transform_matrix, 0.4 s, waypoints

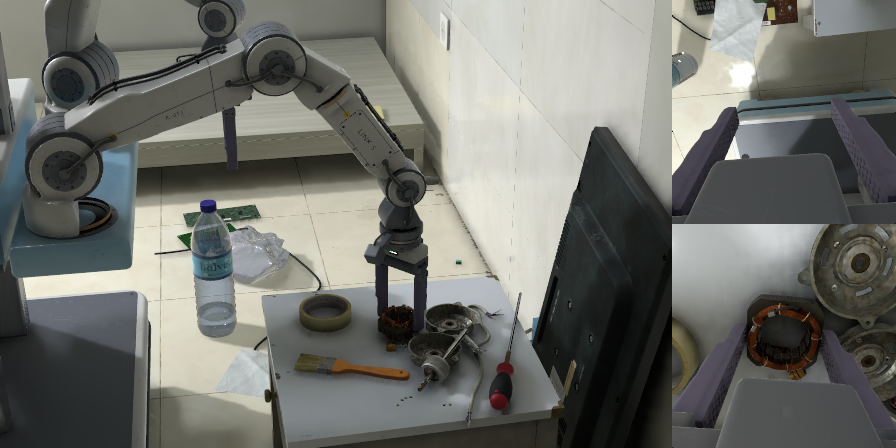R 782 -142 35, 0 0 -100, 68 -73 0, 63. L 527 89 253, 0 0 -100, 0 -100 0, 80. Camera 475 -1714 996, 11 89 -44, 99 -14 -2
right matrix: 0.735 0.678 0.000 0.782 0.678 -0.735 0.001 -0.142 0.001 -0.001 -1.000 0.035; gripper: 0.063
left matrix: 1.000 -0.001 -0.001 0.527 -0.001 -1.000 0.001 0.089 -0.001 -0.001 -1.000 0.253; gripper: 0.080

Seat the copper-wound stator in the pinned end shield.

right matrix: 0.734 0.679 -0.001 0.803 0.679 -0.734 0.002 -0.142 0.001 -0.002 -1.000 0.076; gripper: 0.053
left matrix: 1.000 -0.001 0.000 0.527 -0.001 -1.000 0.001 0.089 0.000 -0.001 -1.000 0.253
